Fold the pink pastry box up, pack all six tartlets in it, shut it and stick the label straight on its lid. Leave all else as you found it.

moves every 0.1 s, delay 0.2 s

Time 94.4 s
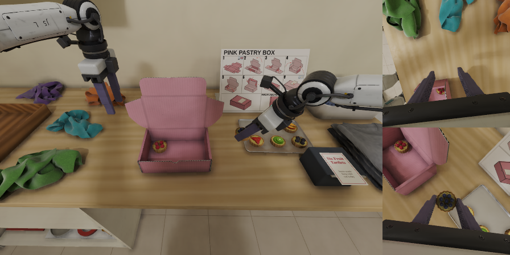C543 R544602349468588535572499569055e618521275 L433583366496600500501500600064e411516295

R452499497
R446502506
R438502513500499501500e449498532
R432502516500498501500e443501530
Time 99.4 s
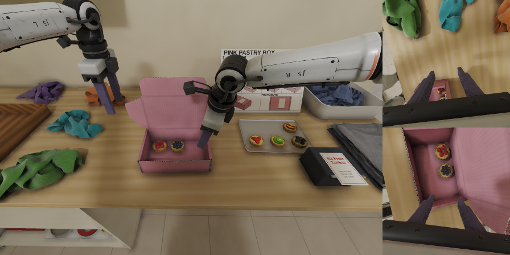C543 R518601344489597522519481596066e588513294 L433583366496600500501500600064e411516294

R555502504500479483503e517497491
R557506514499482485500e517503493
R560508523499484487505e516506494
R563510528500485488500e515507494
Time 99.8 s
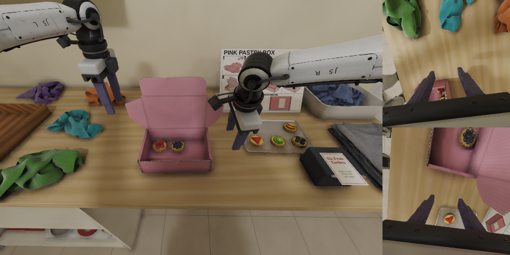C543 R543602346507597522481480596068e596512290 L433583366496600501501500600064e411516294

R564509529501485488500e516510494
R564509530501484487500e517519496
R564509530500484487504
R565510530500484488500
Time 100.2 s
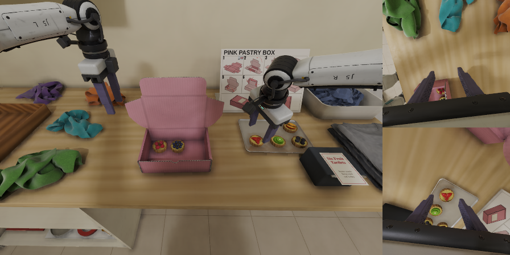C543 R571606358519595525456486588071e603517287 L433583366496600501501500600064e411516294

R564509530501484488500e512518496
R564509530501484487500e510520497
R560508528501485488500e506516499
R537504518501491493500
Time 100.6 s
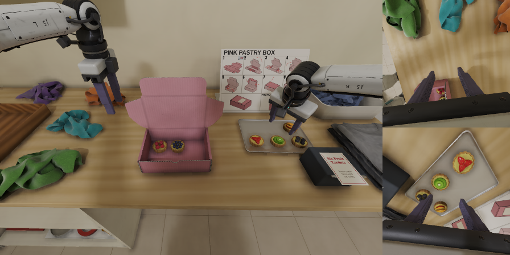C543 R599610371530591530434496575075e608525285 L433583366496600501501500600064e411516294

R512501507501497497503
hold
hold
hold
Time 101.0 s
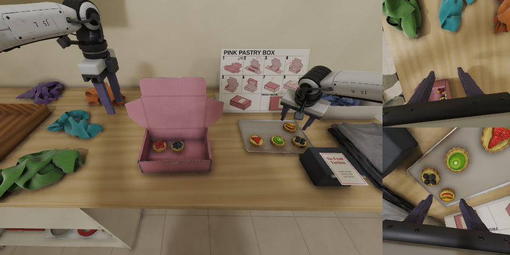C543 R609612376533588533428501569075e609527286 L433584366496600501501500600064e411516294

hold
hold
R505514507500500500497
R510528513500500500496
R510531513
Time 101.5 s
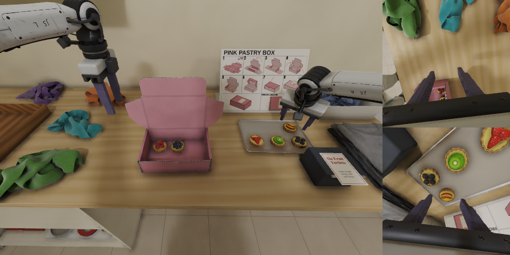C543 R609612376533588534428500569078e608529287 L433584366496600500501500600064e411516295

R508523510501500500500
R504512505501500500497
hold
R500500500500500500497
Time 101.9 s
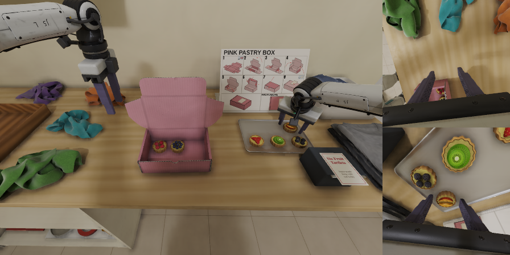C543 R613624381533588533428500570072e604536290 L433584366496600500501500600064e411516294

hold
R500500500500500500497
hold
R500500500500500500497
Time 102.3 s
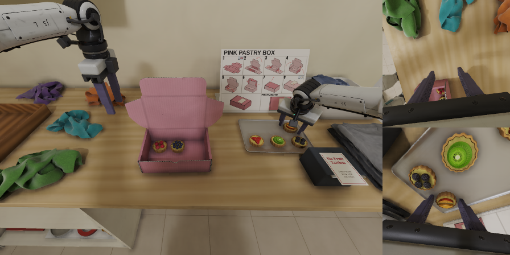C543 R613624381533588533428500570066e604536290 L433584366496600500501500600064e411516294

hold
R500500500500500500497
hold
R500500500500500500497
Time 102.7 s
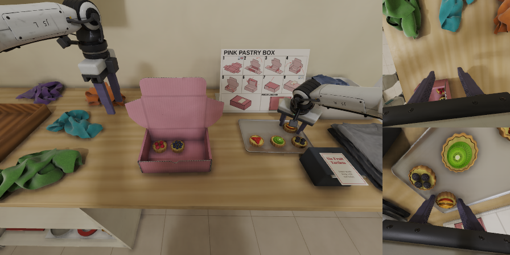C543 R613624381533588533428500570060e604536290 L433584366496600500501500600064e411516294

hold
R500500500500500500497
hold
hold
hold
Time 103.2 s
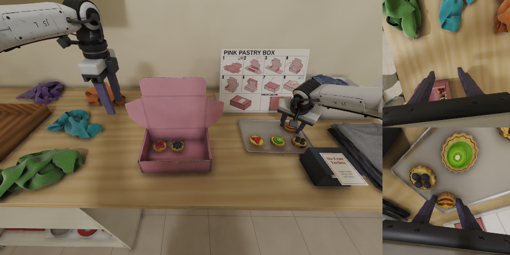C543 R613624381533588533428500570056e604536290 L433584366496600500501500600064e411516294

R500500500500500500497
R500500500500500500496
R500500500500500500509
R500500500500500500497
R500500500500500500496
R500500500500500500509
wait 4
R500483500
R498468499
R493468497
R488479493500500500500
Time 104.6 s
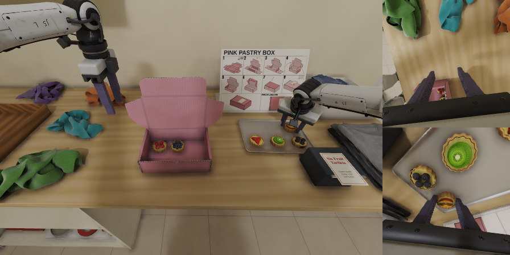C543 R613619381533588534428500569054e605533289 L433584366496600500501500600064e411516294

R476487488
R462491481
R451492475e497483499
R445492472e492482502
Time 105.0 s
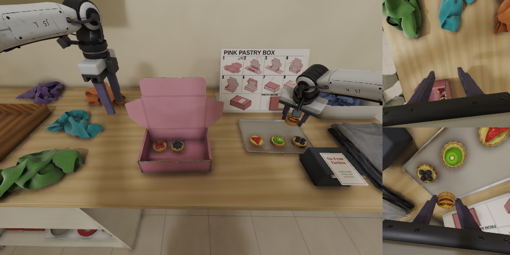C543 R605610377533588534428500569054e607527287 L433584366496600500501500600064e411516294

R442492471
R441493470
R440493470
R440493470
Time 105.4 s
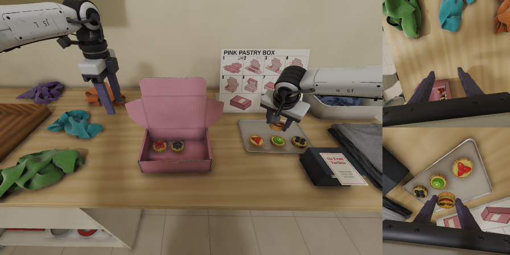C543 R581607365533588534428500569054e603520288 L433584366496600500501500600064e411516294

R440492470
R441492471
R443493473e464491512
R446494476e462492511
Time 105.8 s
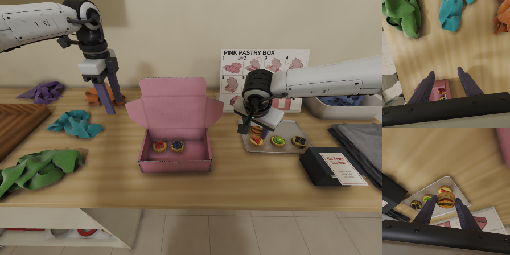C543 R554603352533588534428500569054e591516293 L433584366496600500501500600064e411516294

R452496484 L500500500
R457499495
R454502507
R448503516
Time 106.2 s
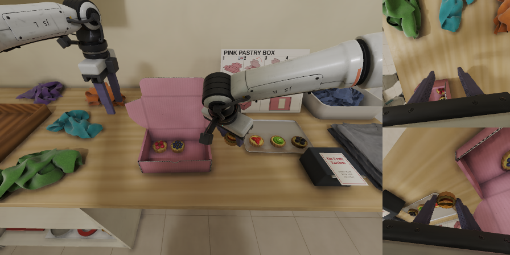C543 R532601343533588534428500570054e574515298 L433584366496600500501500600064e411516295

R443503521
R444503521
R464502513
R488501505
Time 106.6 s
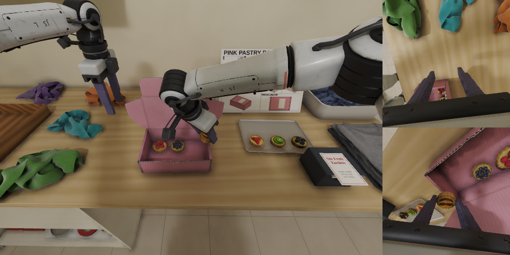C543 R509602350534588532429501570054e550522300 L433584366496600500501500600064e411516294

R500500502
hold
R500502501
R502517502
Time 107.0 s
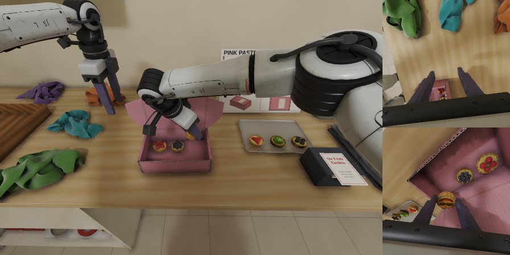C543 R503603352533588534428500569054e547523300 L433584366496600500501500600064e411516294

R504533504
R505536505
R505531505
R503524503
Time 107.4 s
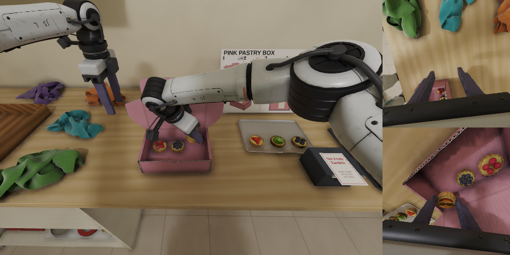C543 R504612353533588533428501570054e546530301 L433584366496600500501500600064e411516294

R501519501
R500514500
R500509501500500500512
R500504500
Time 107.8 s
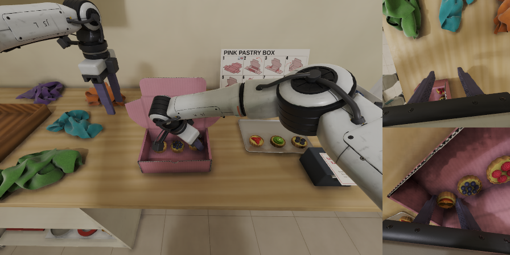C543 R505622354533588534428500569054e546534301 L433584366496600500501500600064e411516294

hold
hold
R500500500
hold
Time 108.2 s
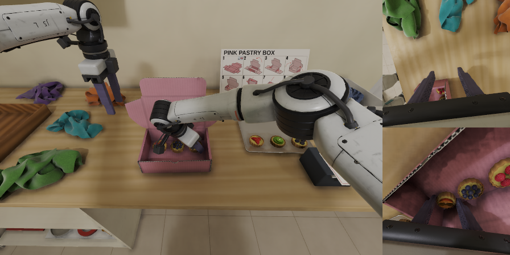C543 R505624354533588534428500569066e545536301 L433584366496600500501500600064e411516294

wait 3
R496489496
R493475493
R493461493
R496455494
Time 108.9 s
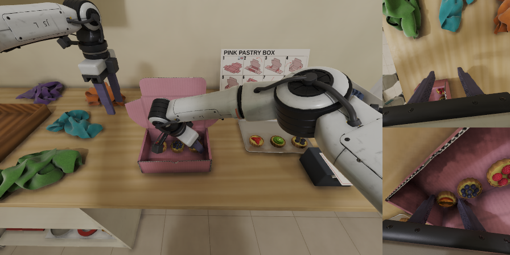C543 R503619353533588534428500569066e545532301 L433584366496600500501500600064e411516294

R502464494499500501500
R510478494498501503500
R524489492496501506500
R537494489494501508500
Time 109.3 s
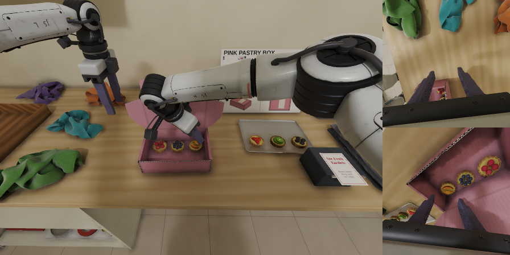C543 R503605350532589533428500569066e548524300 L434584366496600500501500600064e412516295

R550496485491502510500e567490495
R556497484490502511500
R553500489491502511500
R546503498492502509504
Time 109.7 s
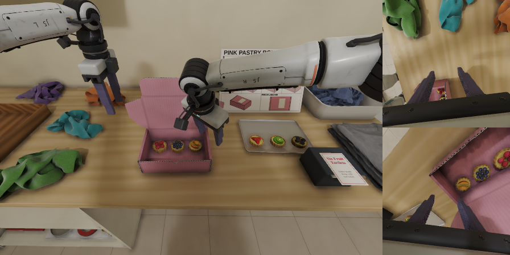C543 R521601345520595524430497571066e570519300 L433584366496600500501500600064e411516294

R543507509493502507500
R544511518494502506508
R549514525494501507500
R554516530494501508504
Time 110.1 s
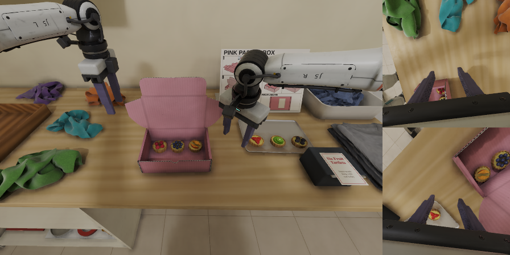C543 R544604347506599512432495573074e597523292 L433583366496600500501500600064e411516294

R556517531494502508500
R552515529494501507500
R532509517497501504500
R510503506
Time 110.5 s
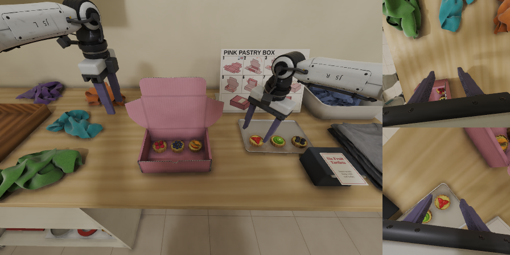C543 R568611360493600502434494575078e602533291 L433583366496600501501499600064e411516294

hold
hold
hold
R500500500500500500500
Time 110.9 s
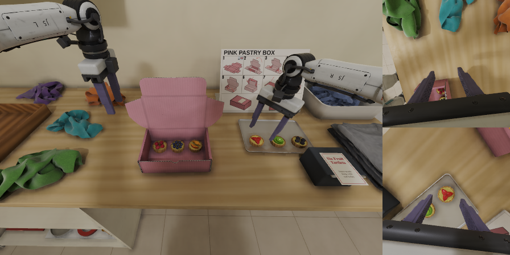C543 R570611362492600502435494576078e602534291 L433583366496600501501500600064e411516294

R498508499
R496522498
R495530497500500500497
R496527498500500500496
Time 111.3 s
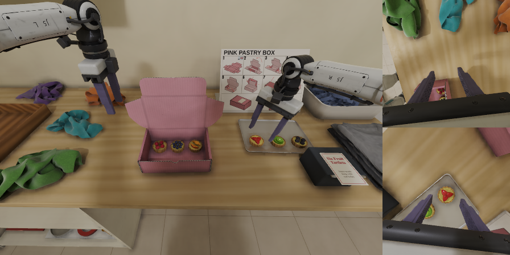C543 R570616361492600502435494576078e602536291 L433583366496600500501500600064e411516295

R498517500e496504503
R499507501e497499502
Re499499501
R500500500500500500497
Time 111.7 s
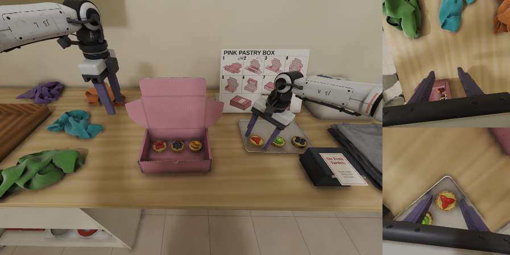C543 R568624361493600501435494576074e600539292 L434584366496600501501500600064e411516294

hold
R500500500500500500497
hold
R500500500500500500497
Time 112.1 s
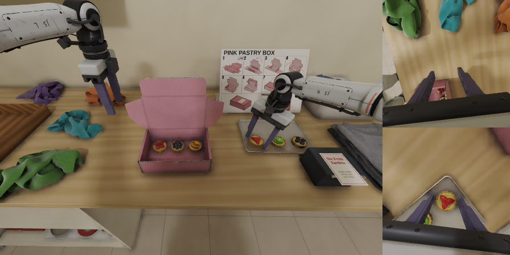C543 R568624361493600501435494576068e600538292 L433584366496600500501500600064e411516294

hold
R500500500500500500497
hold
R500500500500500500497
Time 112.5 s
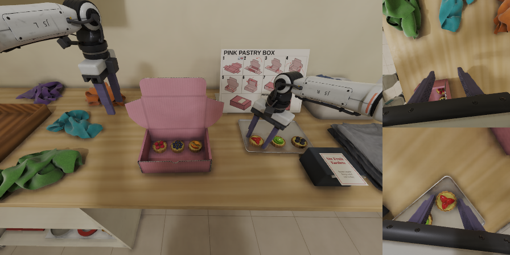C543 R568624361493600501435494576062e600538292 L433584366496600500501500600064e411516294

hold
R500500500500500500497
hold
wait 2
R500500500500500500497
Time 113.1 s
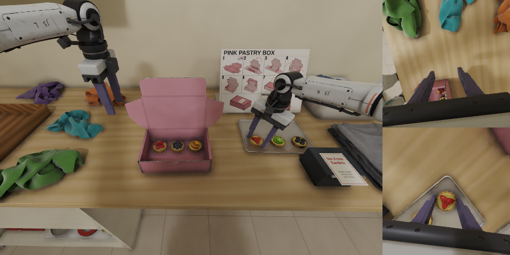C543 R568624361493600501435494576055e600538292 L433584366496600500501500600064e411516294

R500500500500500500496
R500500500500500500509
R500500500500500500497
R500500500500500500496
R500500500500500500509
hold
hold
R500500500500500500509
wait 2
R500483499
R498467499
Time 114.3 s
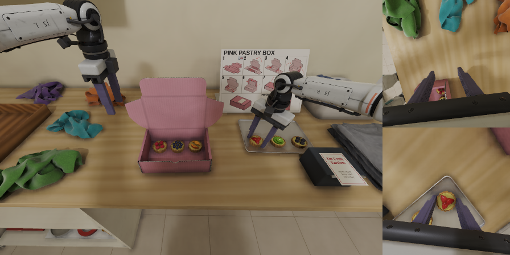C543 R568624361493600501435494576054e600538292 L433584366496600500501500600064e411516294

R493466496500499500500
R486476492499498500500
R473482485499497500500
R459484477500496500500
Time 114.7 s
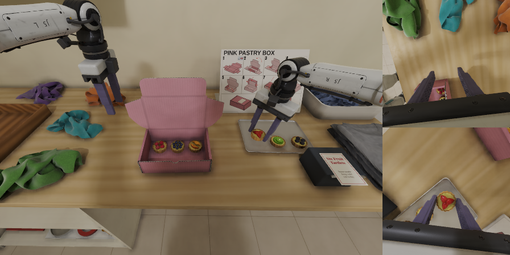C543 R565612359493600502434494575054e602532291 L433584366496600500501500600064e411516295

R449483471500495500500
R444483469499495501500
R445485472499495501500
R447489478499495500500e478489509
